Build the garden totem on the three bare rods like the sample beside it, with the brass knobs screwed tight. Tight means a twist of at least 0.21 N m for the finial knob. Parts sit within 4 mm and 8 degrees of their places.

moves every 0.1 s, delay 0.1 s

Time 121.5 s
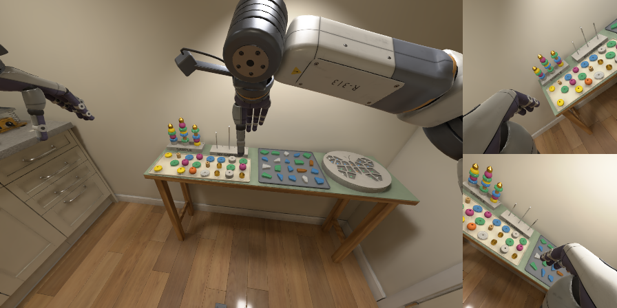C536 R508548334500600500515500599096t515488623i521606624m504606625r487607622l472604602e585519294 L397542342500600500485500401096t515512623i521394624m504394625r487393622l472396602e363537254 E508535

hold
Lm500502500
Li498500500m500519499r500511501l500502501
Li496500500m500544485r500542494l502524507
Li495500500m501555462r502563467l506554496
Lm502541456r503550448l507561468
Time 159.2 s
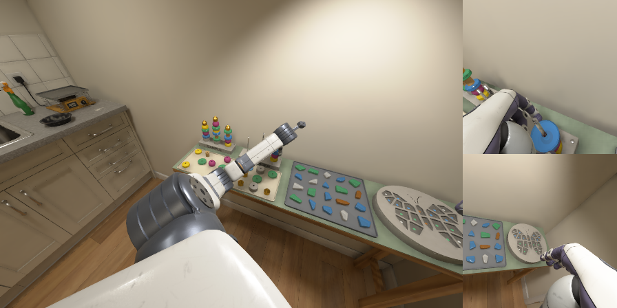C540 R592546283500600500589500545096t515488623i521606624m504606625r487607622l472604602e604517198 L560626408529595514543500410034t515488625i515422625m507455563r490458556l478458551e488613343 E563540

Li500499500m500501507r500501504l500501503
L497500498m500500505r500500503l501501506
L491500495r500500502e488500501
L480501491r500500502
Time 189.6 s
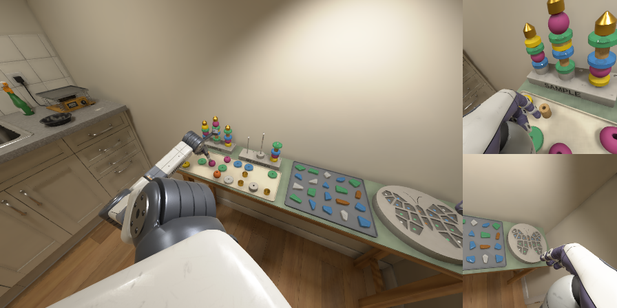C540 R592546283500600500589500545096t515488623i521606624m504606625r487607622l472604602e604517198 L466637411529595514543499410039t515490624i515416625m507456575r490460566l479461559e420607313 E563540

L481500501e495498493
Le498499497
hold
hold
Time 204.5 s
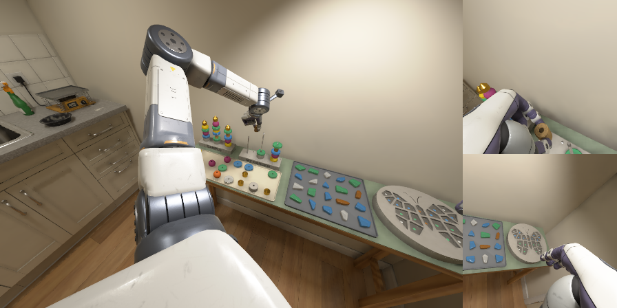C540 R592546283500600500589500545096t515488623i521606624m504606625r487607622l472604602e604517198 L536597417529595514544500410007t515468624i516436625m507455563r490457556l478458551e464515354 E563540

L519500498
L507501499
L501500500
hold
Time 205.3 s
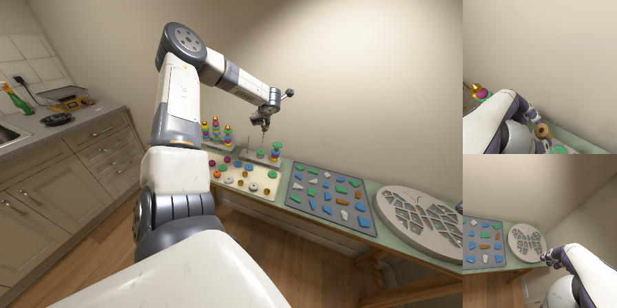C540 R592546283500600500589500545096t515488623i521606624m504606625r487607622l472604602e603517198 L543597416530594514544500410007t515468624i516436625m507455563r490457556l478458551e472514355 E563540

L500512499
L500514500
L500517500
L500525500
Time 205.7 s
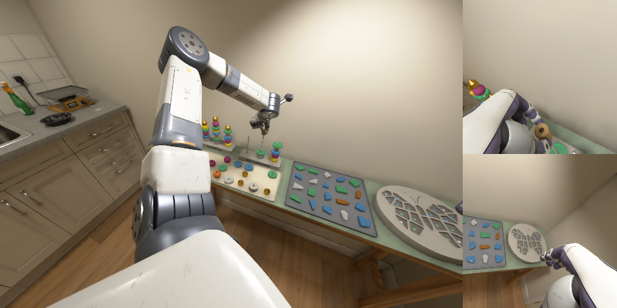C540 R592546283500600500589500545096t515488623i521606624m504606625r487607622l472604602e604517198 L543602416530594514544500410007t515468624i516436625m507455563r490457556l478458551e473516356 E563540

L500534500
L500539500
L500539501t502489497e515517508
L500538500e516516507
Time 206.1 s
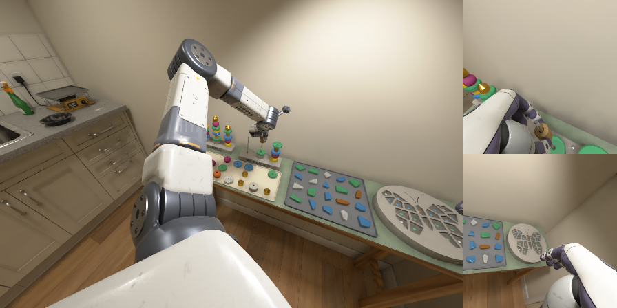C540 R592546283500600500589500545096t515488623i521606624m504606625r487607622l472604602e604517198 L543615416529595514544500410007t515468624i516436625m507455563r490457556l478458551e477521358 E563540

L500536500e516516506
L500528500
L499518500
L500508500
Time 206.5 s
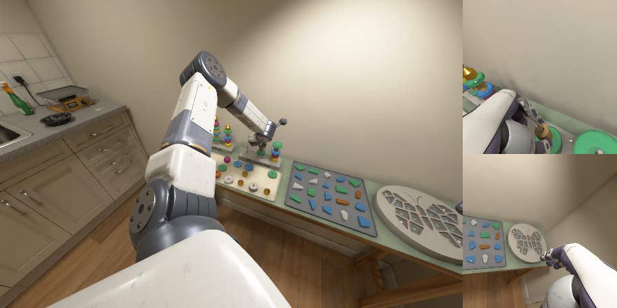C540 R592546283500600500589500545096t515488623i521606624m504606625r487607622l472604602e603517197 L543628416529595514544500410007t516468624i516436625m507455563r490457556l478458551e483527361 E563540

L500503500
hold
hold
hold
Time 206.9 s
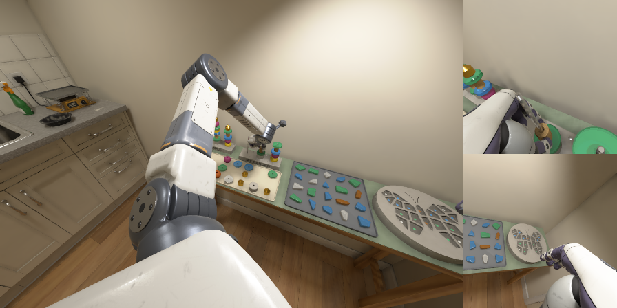C540 R592546283500600500589500545096t515488623i521606624m504606625r487607622l472604602e604517198 L543629416530594514544500410007t516468624i516436625m507455563r490457556l478458551e484529361 E563540

Lt501494499i501506499
Lt500499500i500500501
Lt500502500i500498500
Lt500504500i500496500
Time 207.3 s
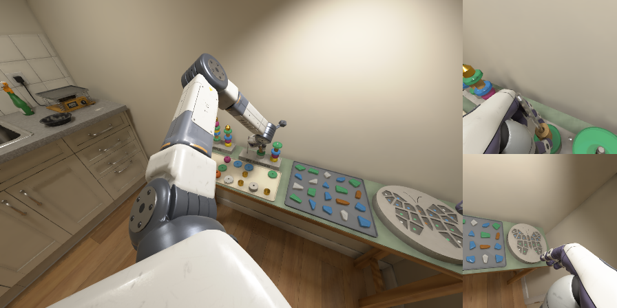C540 R592546283500600500589500545096t515488623i521606624m504606625r487607622l472604602e604517198 L543629416530594514544500410009t516469625i516435626m507455563r490457556l478458551e484528361 E563540

Lt500512500i500490499m500501503r500501502l500501501
L500500500t500521500i500481500m500501507r500504503l500501504
Lt499517500i499486500m500502507r500501505l500501503
Lm499500506r500501503l501501505
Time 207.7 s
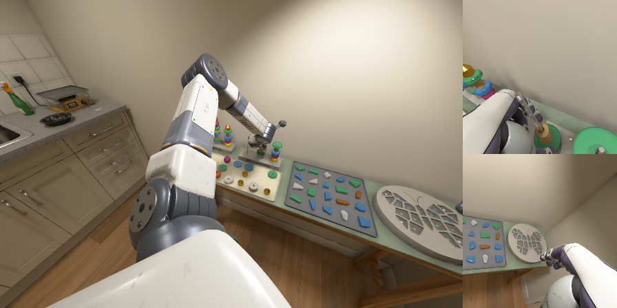C540 R592546283500600500589500545096t515488623i521606624m504606625r487607622l472604602e603517197 L543629416530594514544500410031t516485625i515420626m507456568r490459558l478459554e484529361 E563540

Lt500503500m499500505r500499505
Ll501501504
Lr500499503
Lr500500502
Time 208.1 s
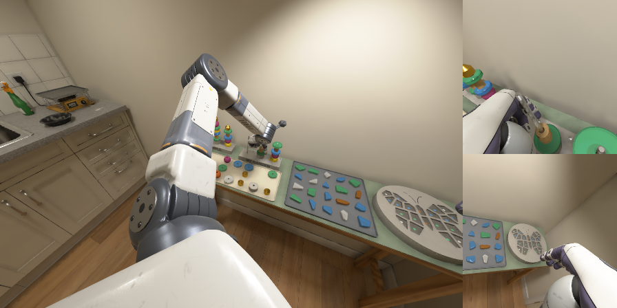C540 R592546283500600500589500545096t515488623i521606624m504606625r487607622l472604602e604517198 L543629416530594514544500410039t515491625i515417626m506457573r490459564l479461558e484528361 E563540

L498500498l500500501
L493500493m500500501r500501501
L485502485500499500500r500501501
L477505477500497500500
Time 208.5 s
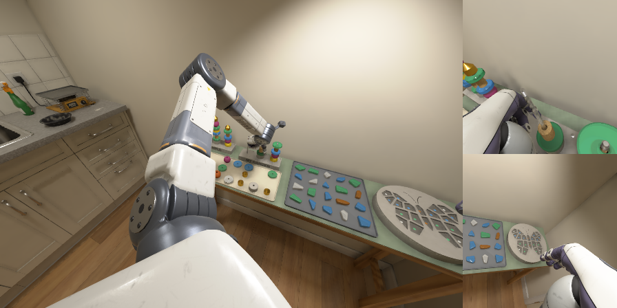C540 R592546283500600500589500545096t515488623i521606624m504606625r487607622l472604602e603517198 L541629414529594514544500410039t516491625i515417626m506457574r490459565l479461560e482528361 E563540

L470510471500493500500
L468514470500490500500e476510502
L473515474500489500500e476517503
L481512482500491501500e477523504
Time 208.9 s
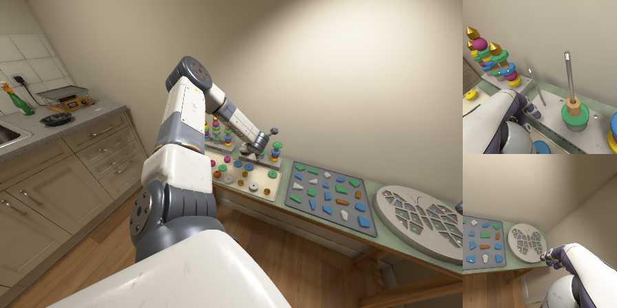C540 R592546283500600500589500545096t515488623i521606624m504606625r487607622l472604602e604517198 L529633403528594518553500415039t516491625i515417626m506457575r490460566l479461560e473530362 E563540

L489508490e483517502
L495503496499498500500e492507500
Le497503500
hold
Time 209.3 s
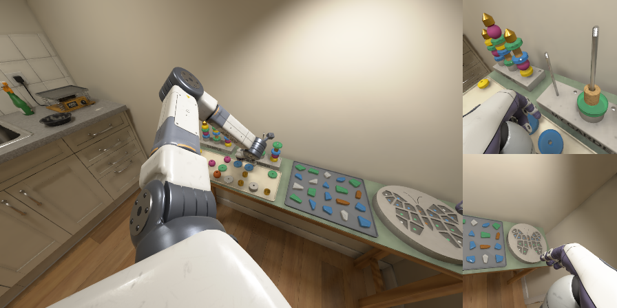C540 R592546283500600500589500545096t515488623i521606624m504606625r487607622l472604602e604517197 L525636399526595519558500419039t515491625i515417626m506457575r490460566l479461560e466536362 E563540

hold
L500506501
L500513501
L500521501
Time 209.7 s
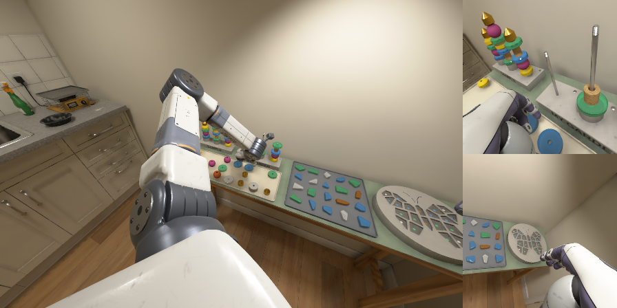C540 R592546283500600500589500545096t515488623i521606624m504606625r487607622l472604602e604517198 L525638400526595519558500419039t515491625i515417626m506457575r490460566l479461560e466537363 E563540

L501525501
L500523500
L500517499
L500508500
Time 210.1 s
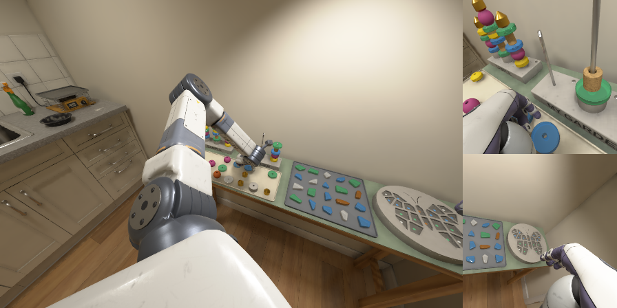C540 R592546283500600500589500545096t515488623i521606624m504606625r487607622l472604602e603517197 L525647400526595519558500419039t515491625i515417626m506457575r490460566l479461560e472540364 E563540

hold
hold
hold
hold
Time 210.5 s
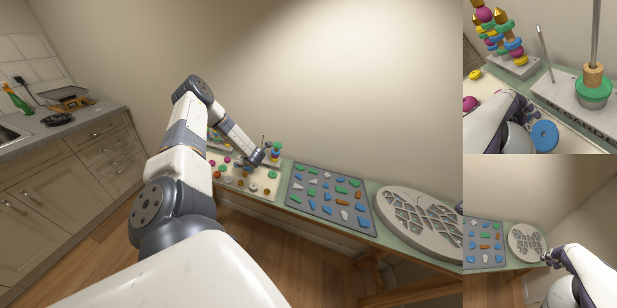C540 R592546283500600500589500545096t515488623i521606624m504606625r487607622l472604602e604517198 L525648400526595519558500419039t515491625i515417626m506457575r490460566l479461560e473541364 E563540

Lt499496500i500504500
hold
Li501504500
Lt500496500i500505500
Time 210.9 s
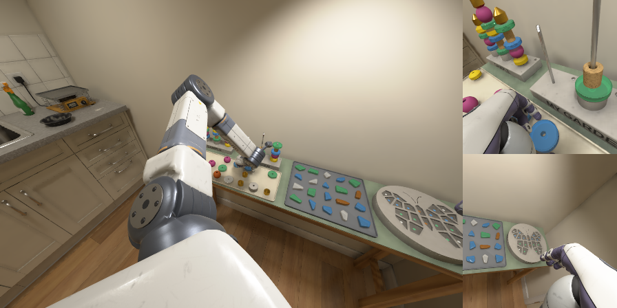C540 R592546283500600500589500545096t515488623i521606624m504606625r487607622l472604602e604517198 L525648400527595519558500419035t515488625i515420626m506457575r490460566l479461560e473541364 E563540

Li500505500
Li500506500
Lt500496500i500506500
Lt500495500i500506500
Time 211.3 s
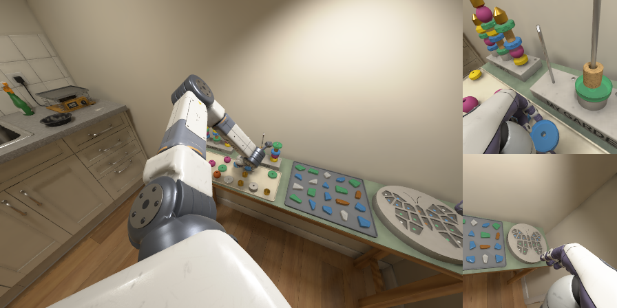C540 R592546283500600500589500545096t515488623i521606624m504606625r487607622l472604602e604517198 L525648400527595519558500419030t515486625i515425626m506457574r490460566l479461560e473541364 E563540

Li500501500
Lt500497499i500505499m500500499
Lt500493499i501510498m500500497r500500498l500500498
Lt500492499i501511498r500500497l501500497
Lt500490499i501511498m500500497
